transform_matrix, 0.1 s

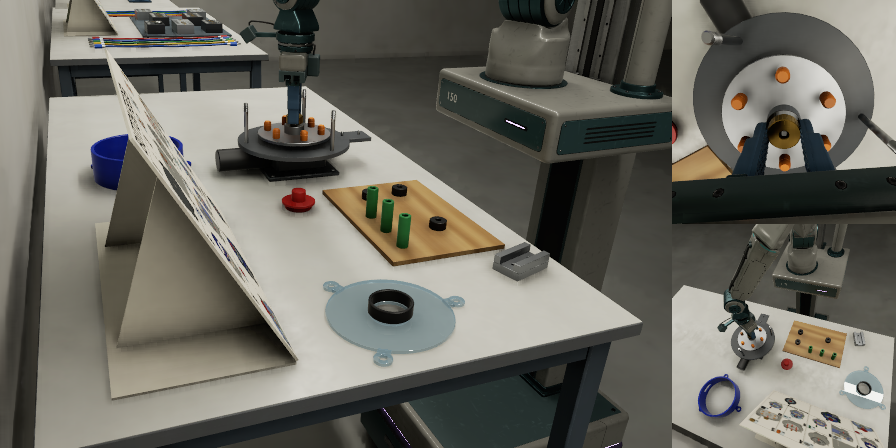R 480 -130 105, 0 0 -100, -44 -90 0, 30. Base. Camera 897 982 431, -38 -82 -42, -92 40 4
matrix: 0.898 -0.441 -0.004 0.480 -0.441 -0.898 -0.003 -0.130 -0.003 0.004 -1.000 0.105; gripper: 0.030
base: 0.000 0.000 0.000

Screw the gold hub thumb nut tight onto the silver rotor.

matrix: 0.905 -0.425 -0.004 0.481 -0.425 -0.905 -0.003 -0.130 -0.003 0.004 -1.000 0.106; gripper: 0.046
base: 0.000 0.000 0.001
